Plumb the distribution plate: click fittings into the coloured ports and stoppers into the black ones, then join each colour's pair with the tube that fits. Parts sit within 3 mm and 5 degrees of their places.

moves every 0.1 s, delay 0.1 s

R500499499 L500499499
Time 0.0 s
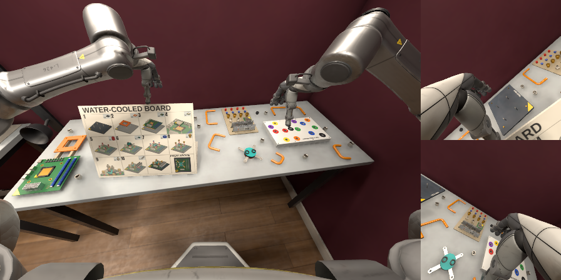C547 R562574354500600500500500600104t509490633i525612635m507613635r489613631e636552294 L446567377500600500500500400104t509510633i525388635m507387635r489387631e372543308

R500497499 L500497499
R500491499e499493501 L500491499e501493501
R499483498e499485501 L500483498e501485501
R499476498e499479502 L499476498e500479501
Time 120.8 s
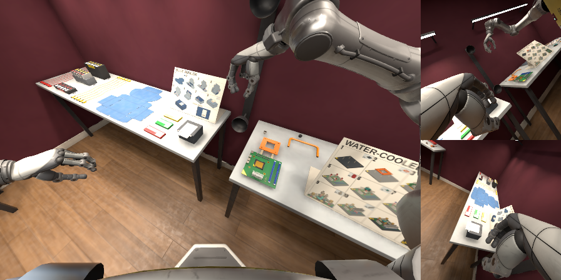C547 R524555356500600500436500577029t515528634i525574635m507573635r489544571e621535312 L395603312545586524429551451029t515472634i526427635m507426635r489456571e353582204

R516515497t500499500i500501500m500502500
R526525496
R533533496500499500500m500501500
R535537496
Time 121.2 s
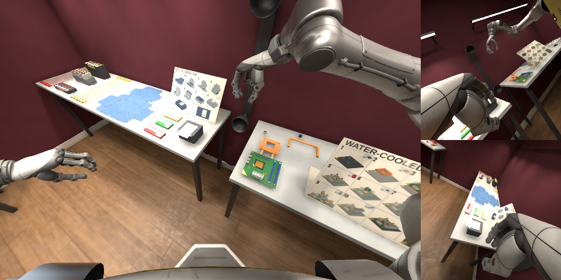C547 R530561356500600500436500577031t515527634i525574635m507575635r489544571e626539307 L396603312545586524429551451029t515472634i526427635m507426635r489456571e353582204

R535538498
R534537504500499500500
R534536512
R533535518500499500500
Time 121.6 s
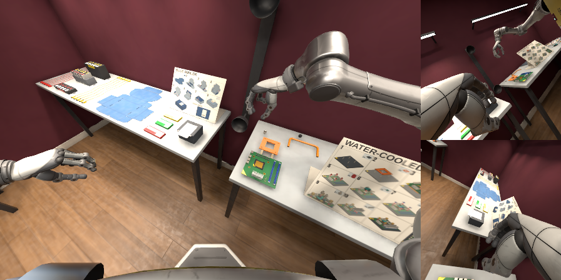C547 R547580357500600500434500575032t515527634i525574635m507575635r489544571e639549292 L395603312545586524429551451029t515472634i526427635m507426635r489456571e353582205

R532534522
R531533525
R530532527500499500500
R528530530
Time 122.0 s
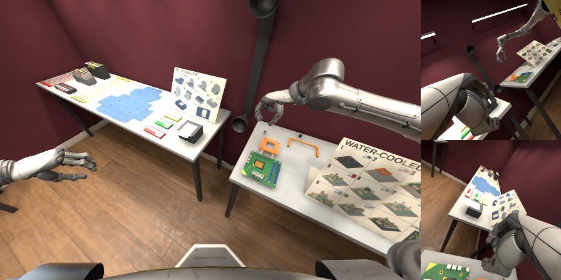C547 R560595367500600499433500575032t515527634i525574635m507575635r489544571e641555288 L395603313545586524429551451029t515472634i526427635m507426635r489456571e353582205

R527529532501499500500
R526528534
R524526536
R522524538501499499500
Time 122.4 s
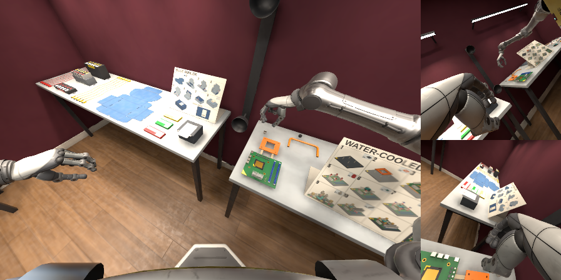C547 R571606379499600499432500574032t515527634i525574635m507575635r489544571e639560290 L395603312545586524429551451029t515472634i526427635m507426635r489456571e353582204

R521523539
R520522540e479511524
R520522541501500500500e475510527
R520522541501499500500
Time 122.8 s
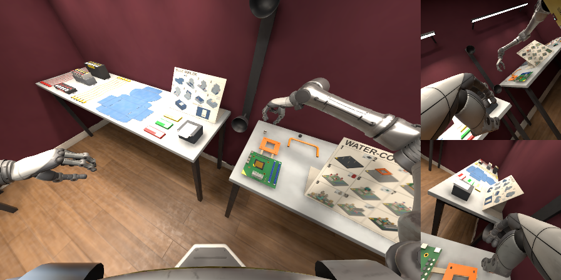C547 R582619399500600499431500573032t515527634i525574635m507575635r489544571e629567301 L395604312545586524429551451029t515472634i526427635m507426635r489456571e353582204

R519524538
R515531531
R511540522501499499500
R506542513
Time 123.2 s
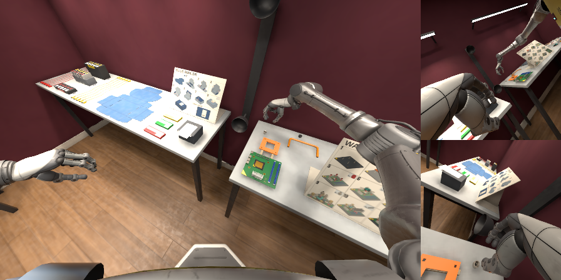C547 R589630412499600499431500572032t515527634i525574635m507575635r489544571e619571310 L395604312545586524429551451029t515472634i526427635m507426635r489456571e353582204

R502539506
R500531502
R499522500
R500511500
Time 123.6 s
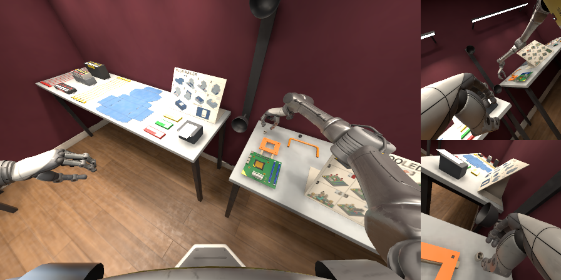C547 R591647416500600499430500571032t515527634i525574635m507575635r489544571e609579315 L395604312545586524429551451029t515472634i526427635m507426635r489456571e353582204

R500503499
hold
hold
hold
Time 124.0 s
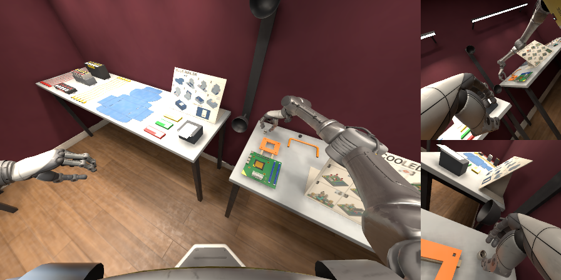C547 R591650416500600500430500571032t515527634i525574635m507575635r489544571e607580315 L395604312545586524429551451029t515472634i526427635m507426635r489456571e353582204

hold
hold
R500498499
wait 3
R500503498
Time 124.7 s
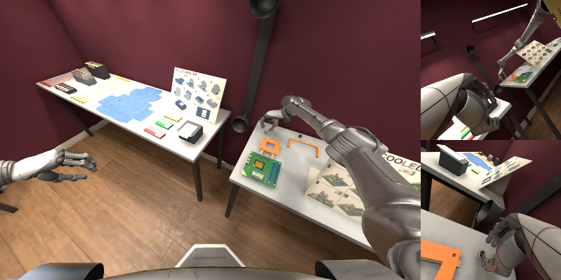C547 R591650417500600500430500571032t515527634i525574635m507575635r489544571e607580315 L395604312545586524429551451029t515472634i526427635m507426635r489456571e353582204

R499507498
R499511498
R500513498t500501500i500498500m500498500
R501512498t501504500i500495500m500495500
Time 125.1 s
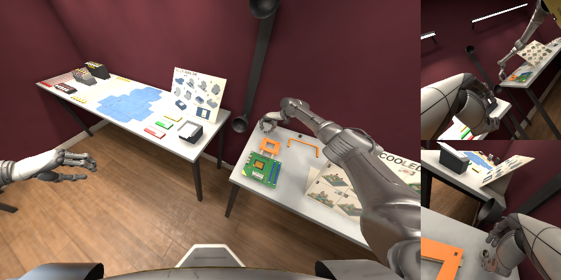C547 R590654416500600500430500571031t515527634i525574635m507575635r489544571e606582316 L395604312545586524429551451029t515472634i526427635m507426635r489456571e353582204

R500510498m500495500
R500507498t501503501i500495500m500495500
R500504498t500503501i500495500m500495500
R501501499t501504500i500495500m500495500
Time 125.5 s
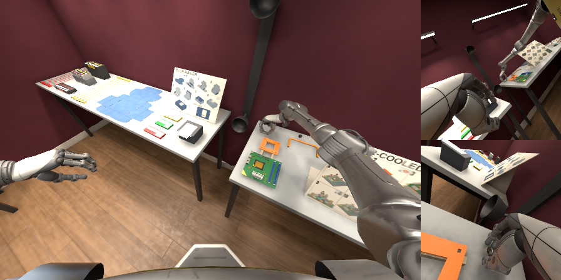C547 R590658416500600500430500571020t515531635i525567636m507567635r489544571e603584317 L395604312545586524429551451029t515472634i526427635m507426635r489456571e353582204

Rt501506500i500495500m500495500
Rt501506500i500495500m500495500
Rt500500499i500494500m500499500
R500497498t501505498i500498499m500498498 L500498498
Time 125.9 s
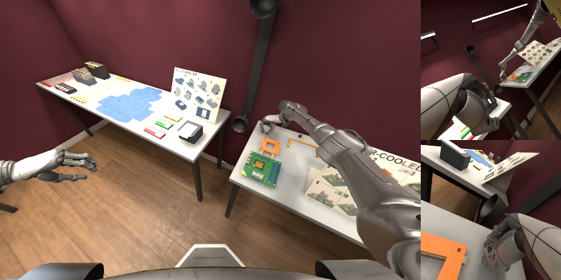C547 R590658416500600500430500571013t516534635i526563636m507564636r489544571e602584317 L395604312545586524429551451029t515472634i526427635m507426635r489456571e353582204

R500489498t501511497i499497498m500496497r500500498 L498493495
R501477498500499500500t501514497i499497498m500495498r500500497e512488499 L496486490
R501462498500496501500t501510498r500500497 L492478484500500501500
R501452497500493501500t501509497i499495498r500500497 L489472479
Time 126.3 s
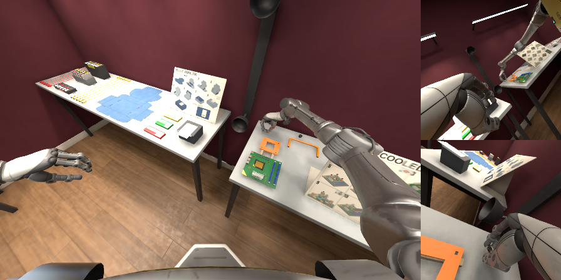C547 R590652416500600500429500570011t516536634i526563636m507564635r489544569e606581316 L394600309545586524429551451029t515472634i526427635m507426635r489456571e353581202

R501448496501490501500t501510497i499494498m499494498r500500497 L488472479e501489490
R500448493501489501500t501512496i499494498m499493497r500500497 L489474482499501500500
R501457481500489501500t501513496i499494498r500501497 L492480486
R502467467500489501500t501513496r500501497 L495486490
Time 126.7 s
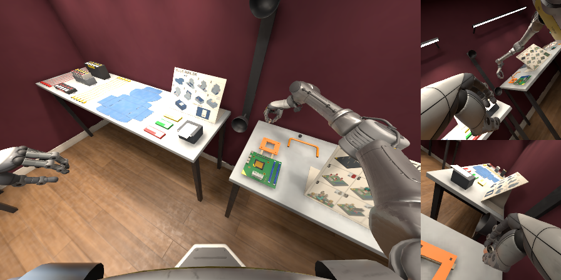C547 R590630414499600501420499560011t516536634i526563635m506563635r489544565e612572315 L388588302544587524428550451029t515472634i526427635m507426635r489456571e354577197

R504476459500490501500t501512497r500501497 L498492494
R504481459499491501500t501512497e530490474 L501496497
R502486467499492501500t501512497r500501498
R501490478499494501500t501512496
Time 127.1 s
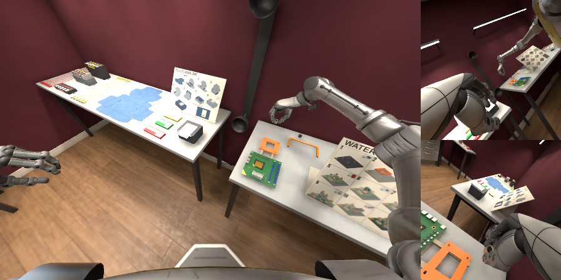C547 R591620398499600501412499547011t516536634i526563635m506563635r489545561e627568304 L387586300544587523428550451029t515472634i526427635m507426635r489456571e354577196

R501496489t501512496i498493498r500502499 L500500500500500501500
R501499496t501512496
Rt501512497
Rt501512496
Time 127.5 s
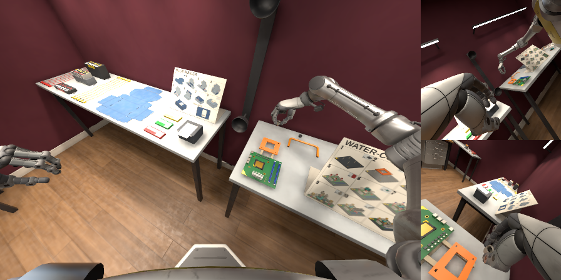C547 R591619394499600501410499544011t516536634i525563636m506563635r489547560e631566300 L387586300544587523428549451029t515472634i526427635m507426635r489456571e354576196

Rt501512496
Rt501512496m500495498
Rt500512497
Rt500512497 L500499498
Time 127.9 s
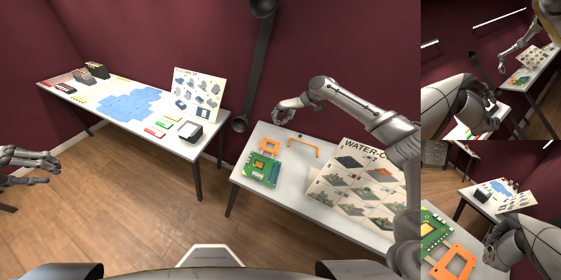C547 R591619394499600500410498544011t516536634i525563636m507563635r489547560e631566300 L387586300544587523428549451029t515472634i526427635m507426635r489456571e354576196

Rt500512496
Rt500513496 L500500499
Rt500512496
Rt500512496 L500499499
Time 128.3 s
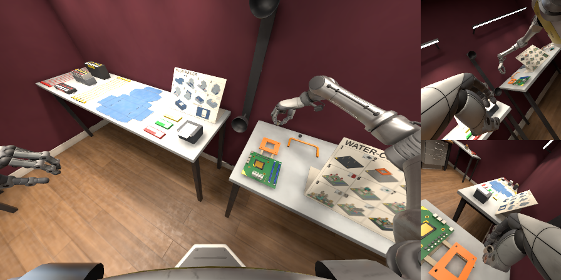C547 R591619394499600500410498544011t516536634i525563636m507563635r489547560e630566300 L387586300544587523428549451029t515472634i526427635m507426635r489456571e354576196

Rt500512496 B500498499
Rt500512496 B501493495
Rt500512497 B502486489
R503500499t500512497 B502478483
